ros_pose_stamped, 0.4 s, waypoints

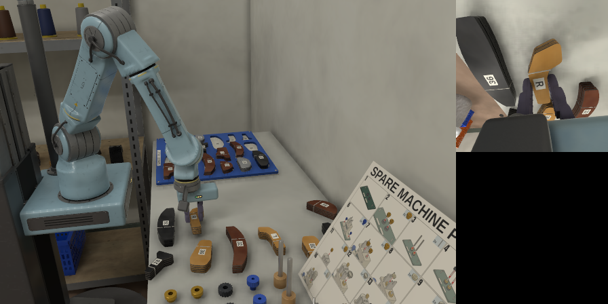R 372 -244 818, 0 0 -100, 100 6 0, 23. Base. Camera 350 -1164 1367, 13 92 -37, 99 -15 -3
pose: {position: {x: 0.3724, y: -0.2441, z: 0.8176}, orientation: {x: 0.686, y: 0.727, z: -0.001, w: 0.001}}
gripper: {position: 0.0229}
base: {forward: 0.0000, left: 0.0000, turn_left: 0.000}

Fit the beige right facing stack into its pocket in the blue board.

pose: {position: {x: 0.3850, y: -0.2097, z: 0.8514}, orientation: {x: 0.744, y: 0.668, z: -0.001, w: 0.002}}
gripper: {position: 0.0150}
base: {forward: 0.0000, left: -0.0001, turn_left: 0.000}
